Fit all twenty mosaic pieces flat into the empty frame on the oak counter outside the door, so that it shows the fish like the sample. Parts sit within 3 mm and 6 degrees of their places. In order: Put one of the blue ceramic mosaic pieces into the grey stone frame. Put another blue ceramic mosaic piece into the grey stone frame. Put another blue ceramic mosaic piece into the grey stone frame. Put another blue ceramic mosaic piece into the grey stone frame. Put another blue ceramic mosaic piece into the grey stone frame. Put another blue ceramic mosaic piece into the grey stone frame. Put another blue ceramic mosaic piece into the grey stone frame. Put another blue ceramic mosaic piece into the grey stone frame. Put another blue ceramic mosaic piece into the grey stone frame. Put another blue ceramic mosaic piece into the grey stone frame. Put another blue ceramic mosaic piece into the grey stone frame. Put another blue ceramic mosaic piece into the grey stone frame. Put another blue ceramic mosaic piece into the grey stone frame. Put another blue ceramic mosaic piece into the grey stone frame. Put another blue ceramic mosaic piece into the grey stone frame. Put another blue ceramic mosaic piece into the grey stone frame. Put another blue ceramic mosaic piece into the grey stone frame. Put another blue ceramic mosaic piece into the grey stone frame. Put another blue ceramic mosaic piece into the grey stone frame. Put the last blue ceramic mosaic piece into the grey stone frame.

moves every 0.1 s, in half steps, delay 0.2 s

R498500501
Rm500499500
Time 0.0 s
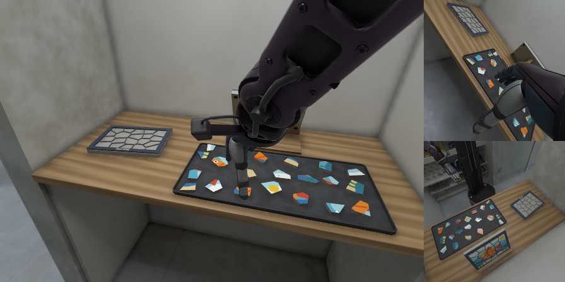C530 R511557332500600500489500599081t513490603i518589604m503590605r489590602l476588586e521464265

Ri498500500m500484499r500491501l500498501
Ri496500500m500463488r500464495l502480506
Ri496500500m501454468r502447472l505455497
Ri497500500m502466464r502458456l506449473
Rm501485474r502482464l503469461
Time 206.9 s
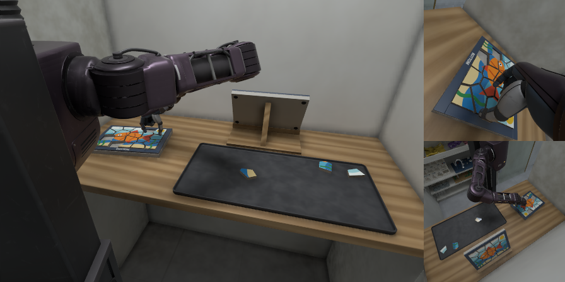C530 R447599448497600502404497529032t513509604i513570605m505537562r492533556l482533550e518528409

hold
hold
B499497502
B495488509
B491476519
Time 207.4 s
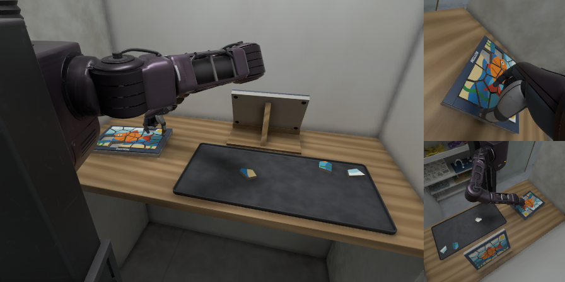C530 R449599447498600501404498528032t513509604i513570605m506537562r492533555l482533550e521529406

B487464528
B484454535
B481447539
B480444542
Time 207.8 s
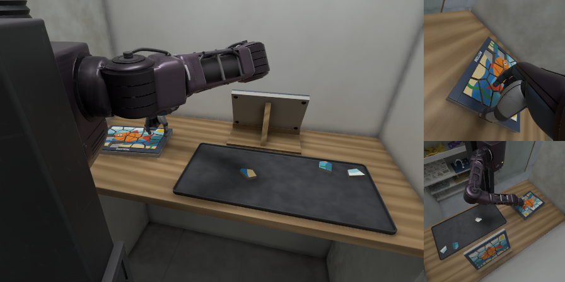C530 R451599446498600501403498524032t513509604i513570605m506537562r492533555l482533550e526529408

B480444542
B482447540
B484454535
B487464528
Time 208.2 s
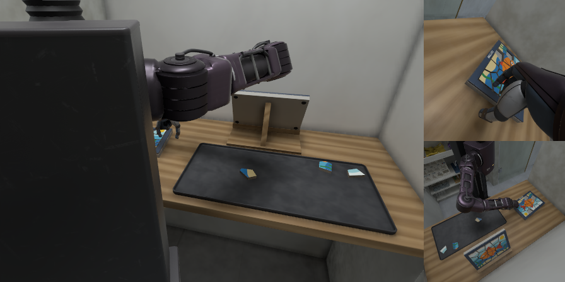C530 R462599442498600501401498513032t513509604i513570605m506537562r492533555l482533550e540529413

B491475519
B496488509
hold
hold
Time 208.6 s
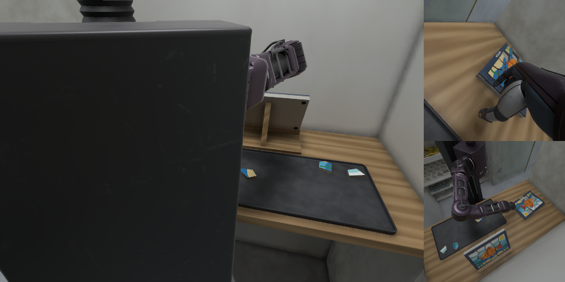C530 R470599439497600501400497504032t513509604i513570605m506537562r492533555l482533550e550529418

hold
hold
hold
hold
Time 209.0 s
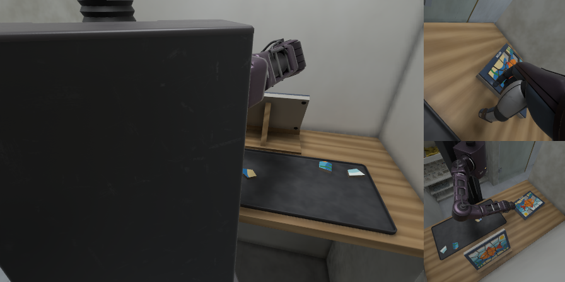C530 R470599439498600501400498503032t513509604i513570605m506537562r492533555l482533550e550529418

hold
R522500490500502500500
R552500478500506500500
R588500465500510500500
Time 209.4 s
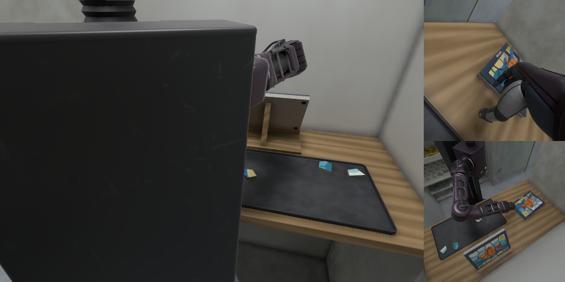C530 R470599439498600500400498503032t513509604i513570605m506537562r492533555l482533550e550529418

R610500457500510500500
R623500456500512500500
R625502456499512498500
R624502459499512498500
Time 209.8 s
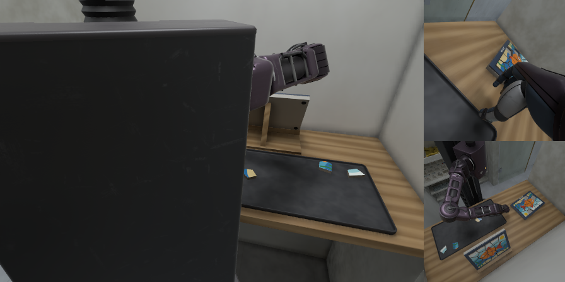C530 R486599434497600501400497508032t513509604i513570605m506537562r492533555l482533550e564530406

R626502463499512498500
R628502466500512500500
R630502470499512498500e526514382
R630502472499512498500
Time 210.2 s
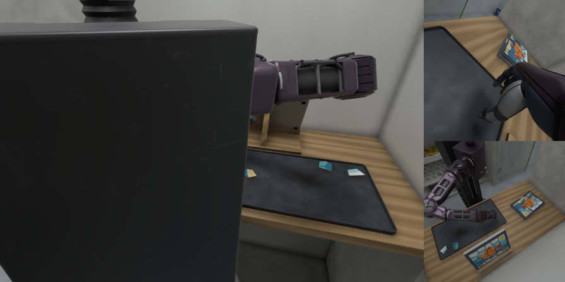C530 R511600426498600501401497517032t513509604i513570605m506537562r492533555l482533550e578531380

R630502476497512499500
R629502479497512499500
R631500483499512498500
R633500486499512498500e497512457
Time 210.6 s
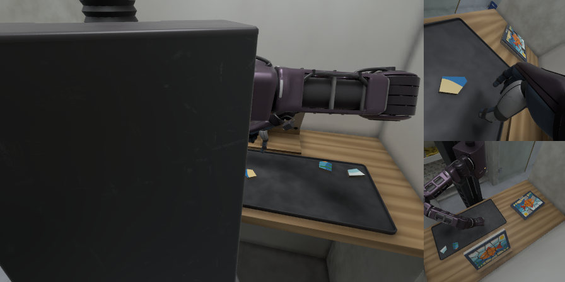C530 R537600420498600501403497525032t513509604i513570605m506537562r492533555l482533550e582534358

R634502488500512500500
R634508490500514500500
R630512494499512498500
R621520498499512498500e503496543
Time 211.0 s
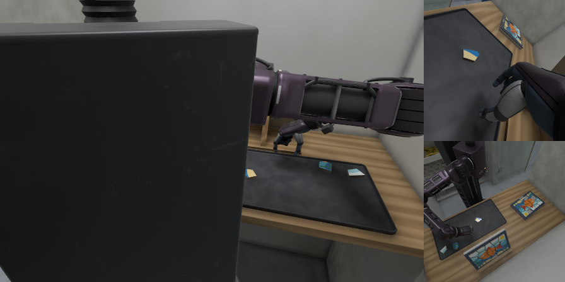C530 R561600417498600501405497533032t513509604i513570605m506537562r492533555l482533550e582536349

R608526500499510498500
R578532501
R546528503500504496500
R520516504
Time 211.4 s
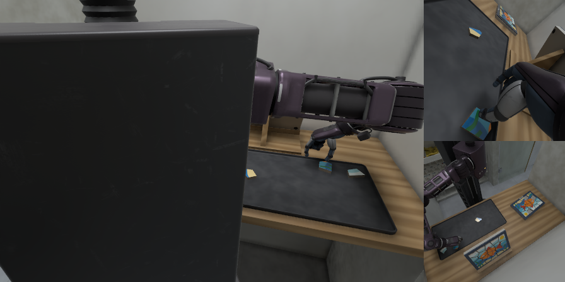C530 R586604415497600501409496541032t513509604i513570605m506537562r492533555l482533550e582536355

hold
hold
hold
hold
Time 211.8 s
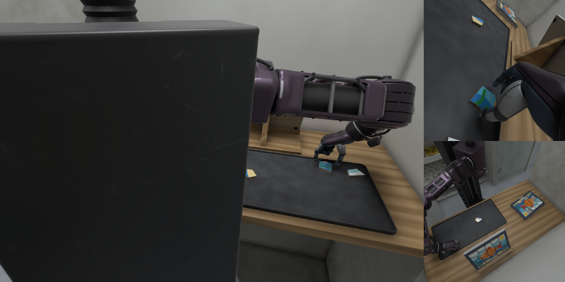C530 R595608416498600501410498543032t513509604i513570605m506537562r492533555l482533550e582537360

hold
R496498502
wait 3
R496506502
R496514502498500501500
R498518501
R500516500500500500500
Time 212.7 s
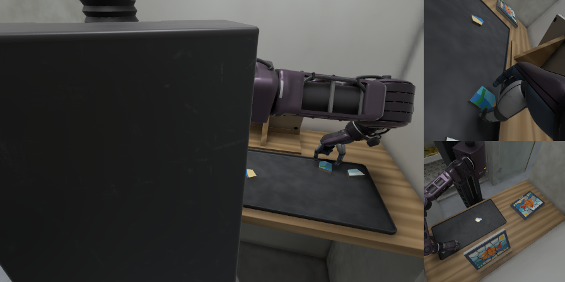C530 R595609416498600501410498543032t513509604i513570605m506537562r492533555l482533550e582537361

R497510499
hold
hold
Rt500505500i500495500
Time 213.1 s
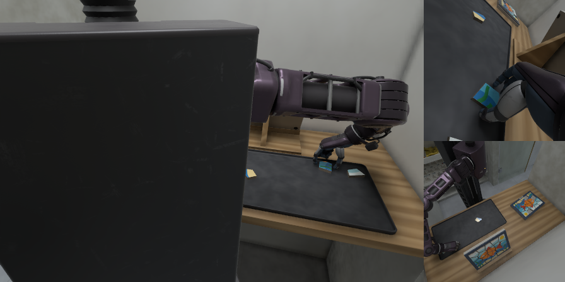C530 R595612416498600501410498543032t513509604i513570605m506537562r492533555l482533550e581538363

hold
Rt500505500i500495500
Rt500504500i500495500
Rt500504500i500495500
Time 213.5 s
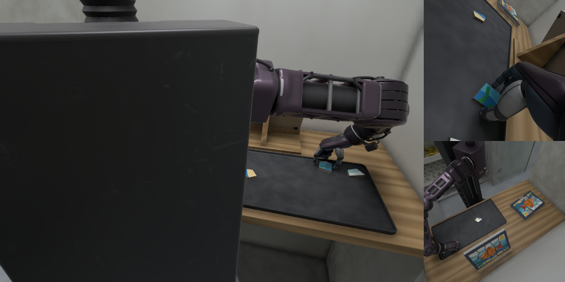C530 R595612416498600501410498543027t513512605i513566606m506537562r492533555l482533550e581538363

Rt500504500i500494500
Ri501496499
Rt500508498i501492498m500500498r500501498l500500498
Rt500511498i501490498m500500497r500500497
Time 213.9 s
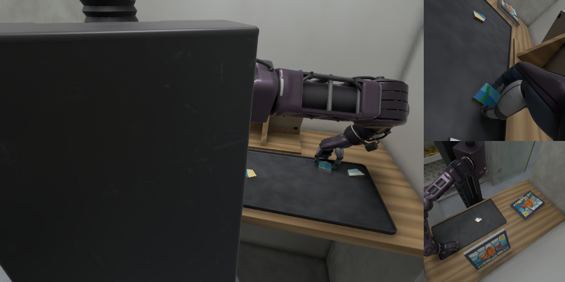C530 R595612416498600501410498543022t513515605i512562606m506537562r492533555l482533550e581538363

Rl501500498
Rt501511498i501489498m500500497r500500498l501501498
Rr500500498
Rm500500497r500500498l500500498
hold
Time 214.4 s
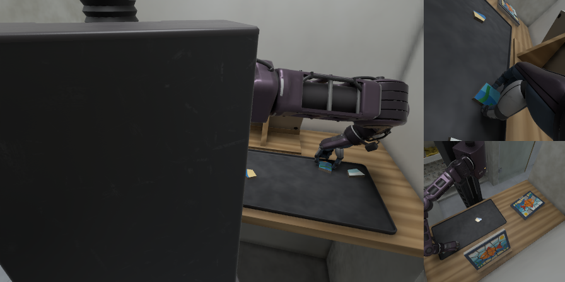C530 R595612416498600501410498543021t513516604i513562605m506537558r492534552l483533547e581538363

R497488499m500500497r500500498l500500498
R496472500
R482458504
R458454513500502500500m500501498r500501498l500501499
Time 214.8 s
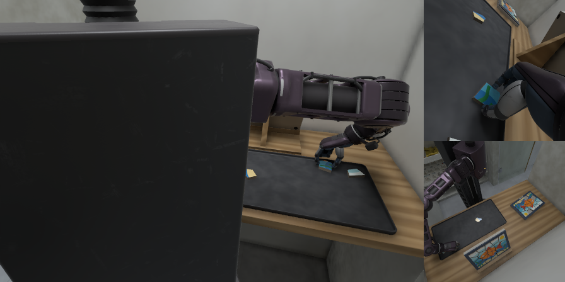C530 R595611416498600501410498543021t513516604i513562605m506537555r492534550l482533545e581538362

R427458523500506500500
R395464534500508500500
R374474542500510500500
R364486544501510502500
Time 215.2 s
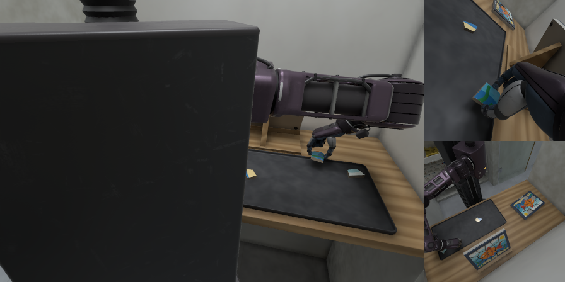C530 R585603419498600501411498545022t513516604i513562605m506538553r492534548l482534544e582536356

R363496542501512502500r499501499l500501499
R362500541501514502500
R363500538501514502500
R363498538501514502500
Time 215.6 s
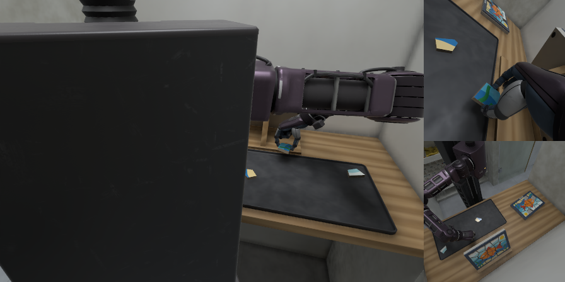C530 R559601427499600501415498552022t513516604i513562605m506538553r491535547l482535543e582532356

R363500538500516500500
R362500536500518500500
R360500535501518502500
R359498533501518502500
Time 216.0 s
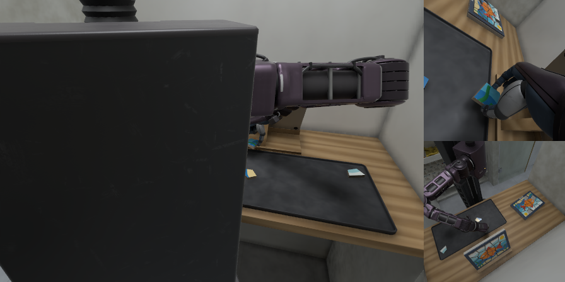C530 R536600434499600501420499559022t513516604i513562605m506538553r491535547l482535543e581530367

R362498532501520502500
R362500530500522500500e443514618
R362500530502522499500
R362498530502522499500
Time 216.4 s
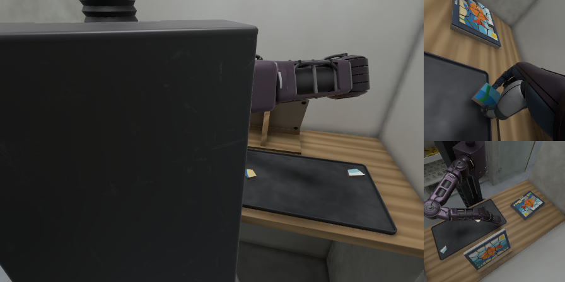C530 R509600441499600501427499569022t513516604i513562605m506538553r491535547l482535543e575532387

R360498526501524502500
R362498525501526502500
R363498524501526502500e375528587
R364500522502526499500e368524576
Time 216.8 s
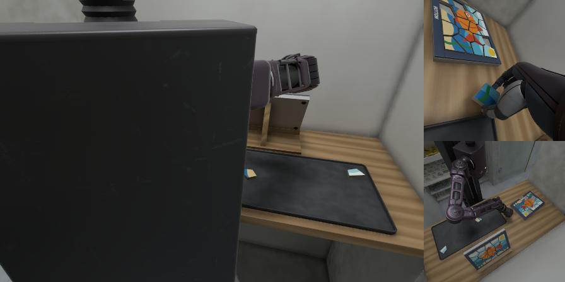C530 R481600447499600501438499579022t513516604i513562605m506538553r491535547l482535543e558537411

R364498520502526499500e359520562
R363500518500526500500e354520547
R363498518500528500500e348506534
R362500516500530500500e337478524
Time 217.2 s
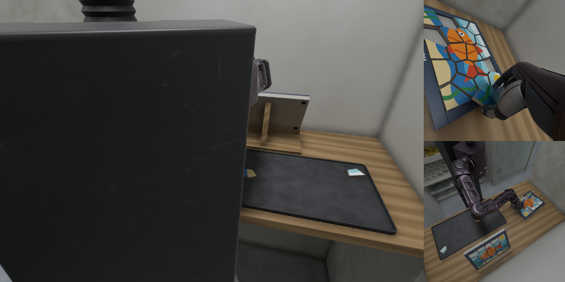C530 R454601451500600501453498588022t513516604i513562605m506538553r491535547l482535543e531542427

R364498516502530499500e332454508
R364498516502530499500e335472487
R370500515502530499500e345500467
R375506512503528501500e354530449
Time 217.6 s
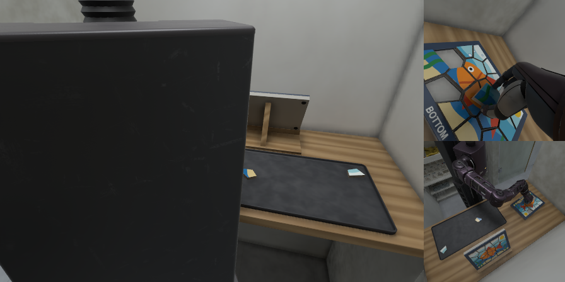C530 R423601456500600501474499597022t513516604i513562605m506538553r491535547l482535543e499539432

R402516508503522501500e383546444
R438526505501516502500e424546452
R470526503500510500500
hold
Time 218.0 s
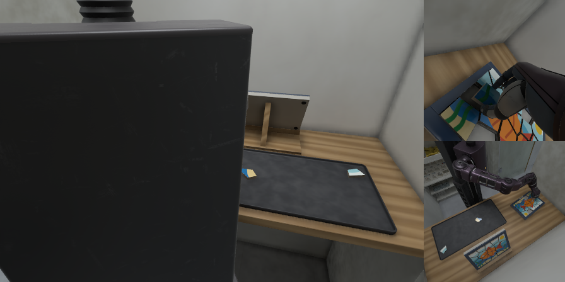C530 R401602458500600502490498599022t513516604i513562605m506538553r491535547l482535543e470543423

hold
hold
hold
hold
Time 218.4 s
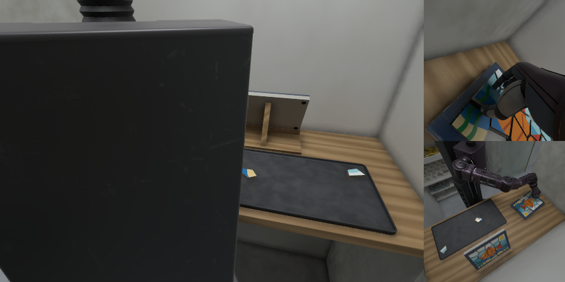C530 R398605458500600502494499600022t513516604i513562605m506538553r491535547l482535543e464546418

hold
R501500497
R503500496
hold
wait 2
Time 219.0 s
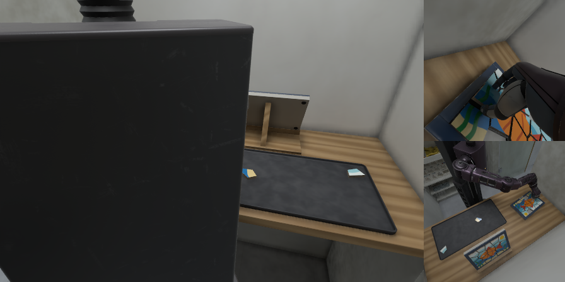C530 R398606458500600502494498600022t513516604i513562605m506538553r491535547l482535543e464546419

R499504498503498501500
R501508497t500508499i501492499r500501500
R501508497503498501500t500503500i500497500
R501502497t500499500i500501500r500499500
Rt500497500i500503500r500499500
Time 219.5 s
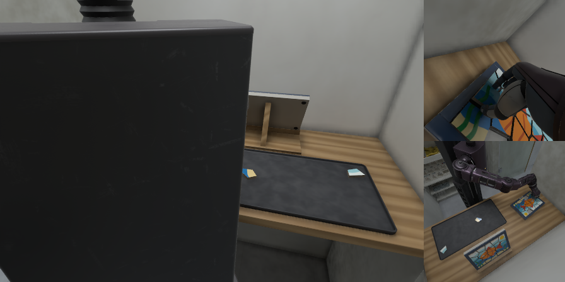C530 R398607458500600503493497600022t513516604i513562605m506538553r491536547l482535543e465547419

Rt500496500i500504500
hold
Ri500501500
hold
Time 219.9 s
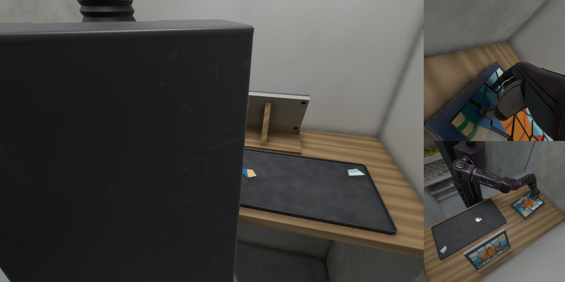C530 R398607458500600503493497600027t513512604i512566606m506538553r491535547l482535543e465547419

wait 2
R523482498500486500500t500498500i500501500
R554466497500470500500
R592464494500452500500t500499500i500502500m500499503r500500501l500499503
R617474489500438500500m500500505r500499505e665468555
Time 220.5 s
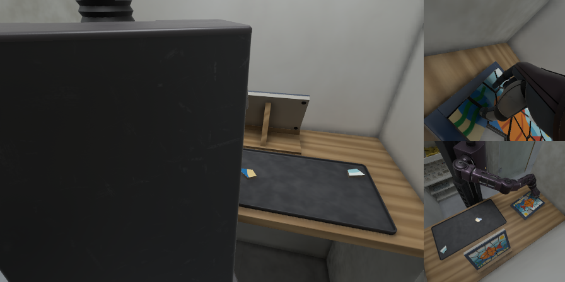C530 R401605458500600503487497599029t513510604i512567606m506538553r491535547l482535543e468547420

R633486482499430498500m500500505r500499504l501498505e683470537
R639494476499430498500m500500505l500500503e684470515
R637500471497432499500m500499504r500501503l500500501e672472494
R636498469497434499500m500499503l500500501e658462479
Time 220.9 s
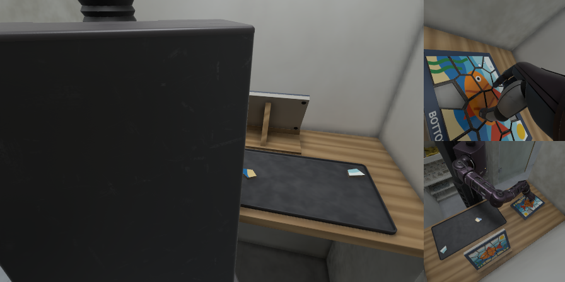C530 R424601456499600504448496585031t513510604i512568606m506537558r491534551l482533547e498541431

R633500464497436499500r500501503e643456466
R633498459497438499500m500500501r500500502l500500501
R631500454497442499500l500500501
R627500451497446499500r500499501
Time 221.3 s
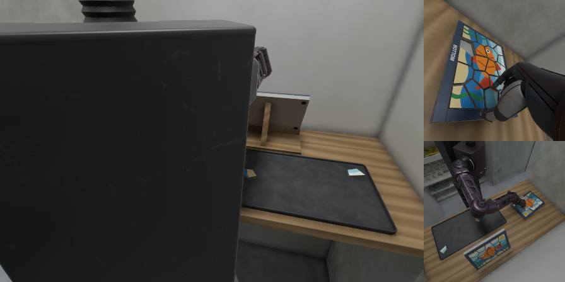C530 R451601450498600502416497554030t513510604i512568606m506536562r491535554l482534548e530534428

R622500449499450498500e592466437
R616498450500454500500e598510423
R614498442498456501500e599530409
R618500436497456499500
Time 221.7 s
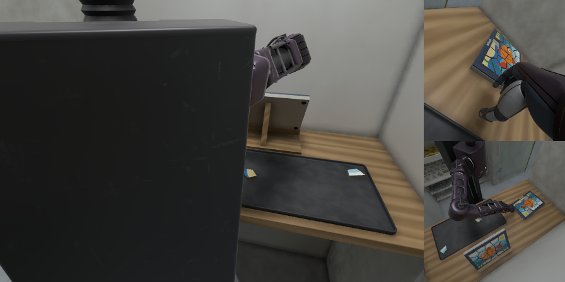C530 R476601441498600502402498521030t513510604i512568606m506536562r492534555l481534549e551525417

R619498429497458499500
R618498427499462498500
R615502421500464500500
R613510420499468498500
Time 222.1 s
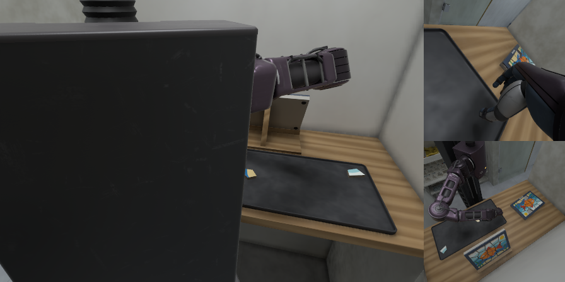C530 R500601428497600500400497493030t513510604i512568606m506536562r492534555l481534549e569530398

R606520419497472499500
R593526425497478499500
R569530441497484499500
R544532462499490498500
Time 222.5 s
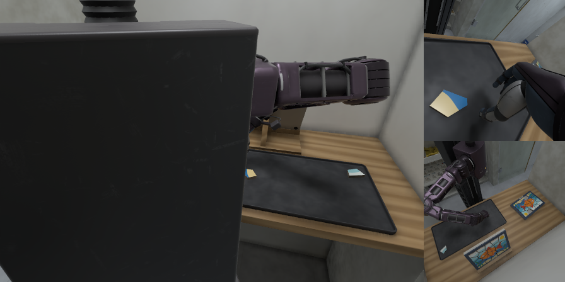C530 R519602415497600500403497475030t513510604i512568606m506536562r492534555l481534549e579532376

R522524481499494498500
hold
R500502500
hold
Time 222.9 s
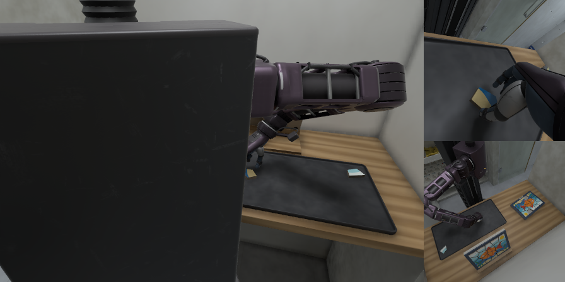C530 R530608406497600500406497467030t513510604i512568606m506536562r492534555l481534549e581532368

hold
hold
hold
R497500499
R496500500
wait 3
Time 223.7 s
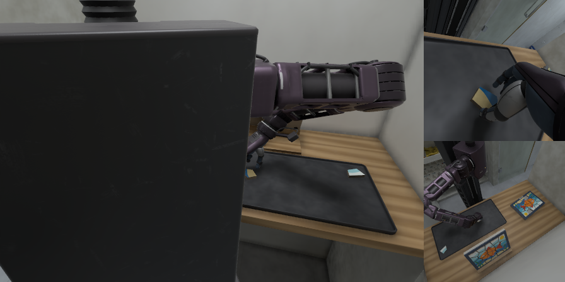C530 R530608406498600500406498467030t513510604i512568606m506536562r492534555l481534549e581532368

R498508501
R500514500
R500518500
R498518501
hold
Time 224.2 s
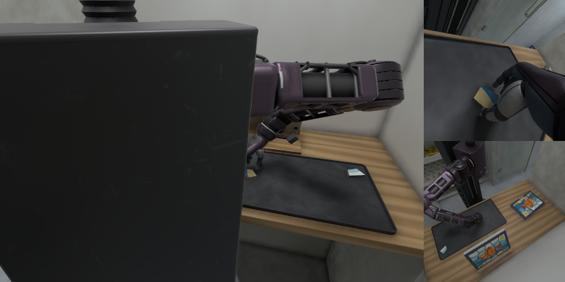C530 R530610406498600499406498467030t513510604i512568606m506536562r492534555l481534549e581532369

R498504501
hold
Rt500505500i500495500l501499501
hold
Rt500505500i500495500
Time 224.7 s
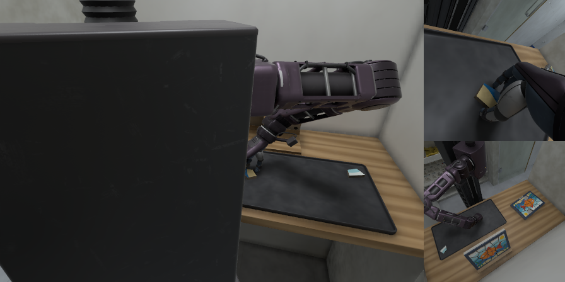C530 R530612406498600500406498467030t513510604i512568606m506536562r492534555l481534549e581532371

Rt500504500i500494500
Rt500504500i500494500
Rt499504500i500498500
Rt500503499i501495499
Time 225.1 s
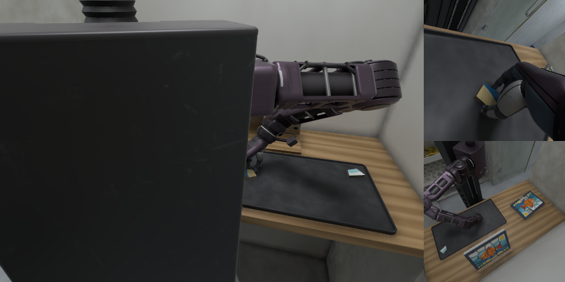C530 R530612406498600500406498467022t513515605i512562606m506536562r492534556l482533550e581532371

Rt500508499i501491498m500500498r500500498l500500498
Rt501510498i502488497m500500497
Rr500500497l501500498
Rt501512498i501489498m500500497l501501498
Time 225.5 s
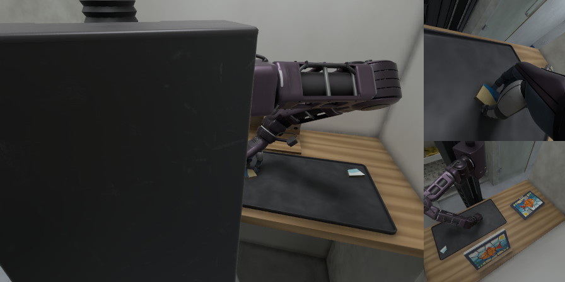C530 R530612406498600500406498467020t513516604i513560605m506536562r492534555l482533550e581532371

Rr500500498
Rm500500497r500500498l500500498
hold
Rt501511498m500500497r500500498l500500498
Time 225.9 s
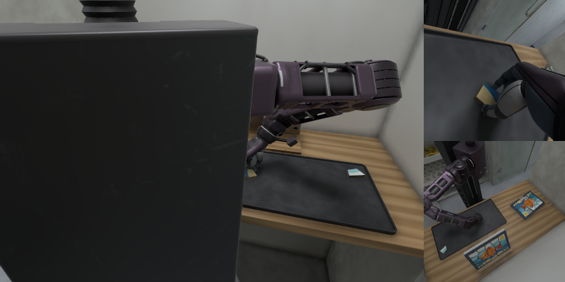C530 R530612406498600500406498467019t513516604i512560605m506537557r492534552l483534547e581532371

R497496499
R497482499m500500498r500500498l500501498
R494464501500502500500
R471456509500506500500
R442456518500512500500m500501499r500501499l500501499
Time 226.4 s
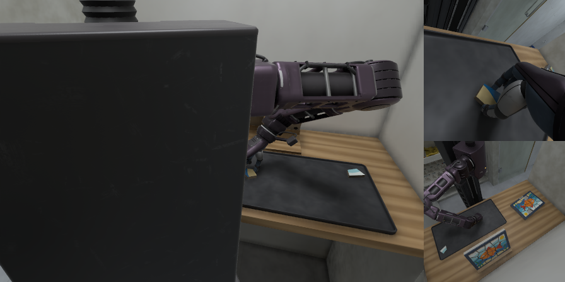C530 R530611406498600499406498467019t513516604i512560605m506537554r492534550l482534544e581532370

R406464531500520500500
R382470540500528500500
R367482545500536500500
R365492546500542500500r500501499
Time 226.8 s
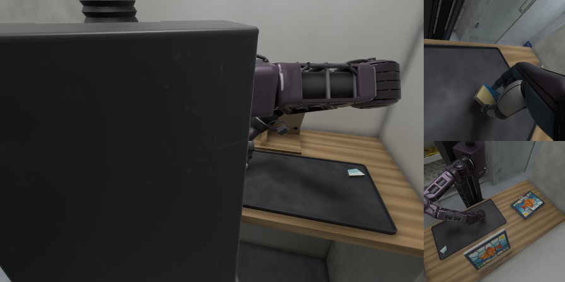C530 R520603409498600500403498474020t513516604i512560605m506537553r492534548l482535543e580531373

R364498544501546502500e445498614
R367500541503546501500e434510608
R368498540503550501500e425532599
R368500540501554502500
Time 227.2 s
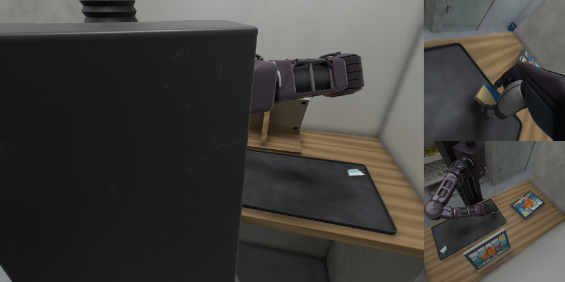C530 R494601418499600500400499501020t513516604i512560605m506538553r492535547l482535543e572532394

R367498542502560504500
R364498544504566503500
R364498544503572501500
R367498542503574501500e345550566
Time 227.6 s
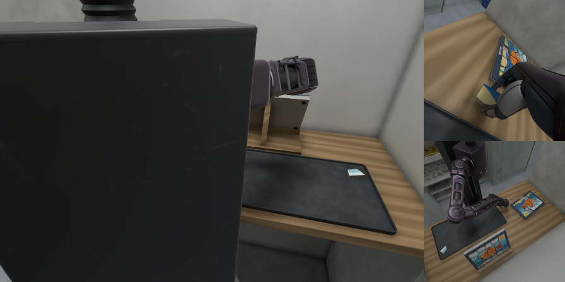C530 R468601427499600500407499536020t513516604i512560605m506538553r492535547l482535543e555540413

R374500542503572501500e338526554
R379500539504572500500e328498543
R386500536502572499500e327464531
R388500535502574499500e315430516
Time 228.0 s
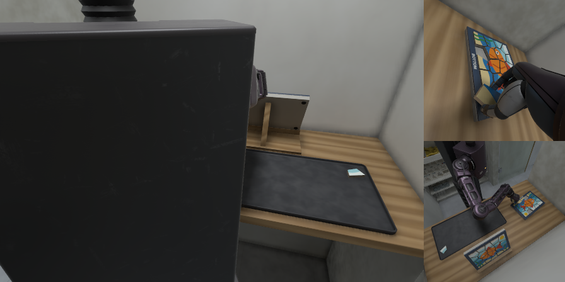C530 R442601435499600501435499576020t513516604i512560605m506538553r492535547l482535543e525549427

R399504534504568498500e328422497
R412508530504562498500e348442477
R439516520502548499500e389478471
R463522511502530499500e431506475
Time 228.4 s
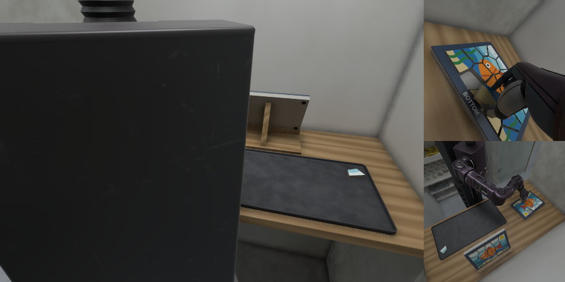C530 R420601442500600501477499597020t513516604i512560605m506538553r492535547l482535543e490539430

R485520505502514499500
hold
hold
hold
